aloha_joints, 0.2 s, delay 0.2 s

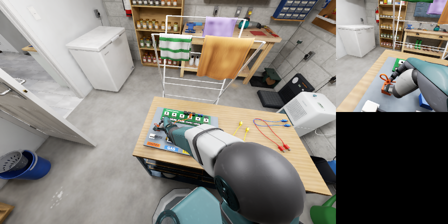R joints -80 29 119 -16 51, 127 583 56, -40 42 -82, 75 67 -3, 4, tips 16 33 124, 16 59 125, 7 45 63. Torso joints 579. Base. Head 58 52. Camera -21 236 684, 33 52 -79, 85 -53 0
[-1.395, 0.508, 2.072, -0.278, 0.887, 0.04, 0.016, 0.033, 0.124, 0.016, 0.059, 0.125, 0.007, 0.045, 0.063, 0.579, 0.000, 0.000, 0.000, 1.013, 0.908]

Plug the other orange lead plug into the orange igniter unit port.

[-1.392, 0.501, 2.066, -0.259, 0.886, 0.00, 0.020, 0.070, 0.106, 0.023, 0.023, 0.105, 0.007, 0.044, 0.063, 0.579, 0.000, 0.000, 0.000, 1.010, 0.907]
